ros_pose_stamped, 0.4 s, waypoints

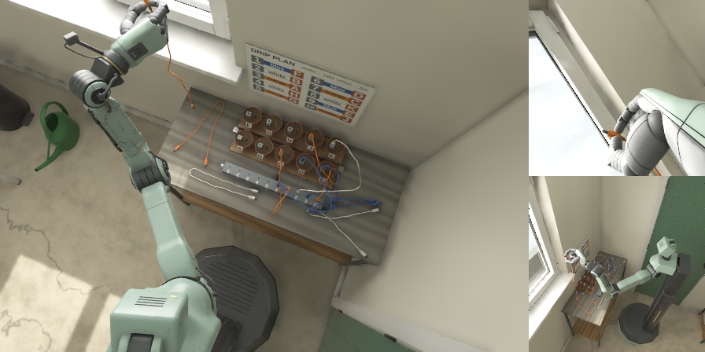R 714 358 725, 92 33 -21, 38 -88 27, 0, tips 23 41 128, 25 67 131, 8 54 76, -13 52 67. Base. Camera 231 -148 1519, 22 10 -97, 38 -92 0
pose: {position: {x: 0.7136, y: 0.3578, z: 0.7253}, orientation: {x: -0.739, y: -0.239, z: -0.629, w: 0.021}}
gripper: {position: 0.0005}
thumb: {thumb_x: 0.0229, thumb_y: 0.0410, thumb_z: 0.1283}
index: {index_x: 0.0247, index_y: 0.0673, index_z: 0.1312}
middle: {middle_x: 0.0081, middle_y: 0.0538, middle_z: 0.0758}
ring: {ring_x: -0.0134, ring_y: 0.0518, ring_z: 0.0670}
base: {forward: 0.0000, left: 0.0000, turn_left: 0.000}

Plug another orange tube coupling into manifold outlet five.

pose: {position: {x: 0.7136, y: 0.3578, z: 0.7254}, orientation: {x: -0.740, y: -0.239, z: -0.629, w: 0.021}}
gripper: {position: 0.0006}
thumb: {thumb_x: 0.0237, thumb_y: 0.0454, thumb_z: 0.1263}
index: {index_x: 0.0257, index_y: 0.0616, index_z: 0.1281}
middle: {middle_x: 0.0081, middle_y: 0.0540, middle_z: 0.0759}
ring: {ring_x: -0.0133, ring_y: 0.0513, ring_z: 0.0673}
